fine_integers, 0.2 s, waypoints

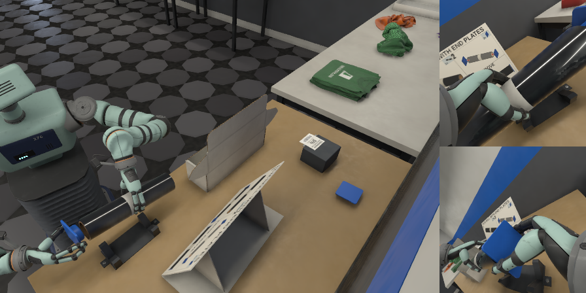R 660 39 984, -28 96 -3, 96 28 0, 77, tips 13 -8 104, 18 84 106, 3 80 105. L 620 212 950, 6 -30 -95, -98 -22 0, 60, tips 13 -4 104, 18 -76 106, 3 -77 105. Base. Camera 1224 150 1705, -60 40 -69, 57 82 -1
65980,3916,98380,-10152,-13595,-9837,7694,1287,-756,10370,1771,8442,10577,337,7954,10532,62029,21212,95031,22823,-18306,3545,5994,1303,-392,10446,1829,-7627,10553,342,-7665,10512,0,0,0

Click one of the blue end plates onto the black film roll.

65689,4954,98232,-9969,-13403,-9872,6236,1295,439,10575,1714,7886,10730,312,7492,10507,61982,21202,95192,22826,-18311,3558,4534,1688,-4948,9146,1736,-4417,10050,344,-5967,10223,-13,-7,0
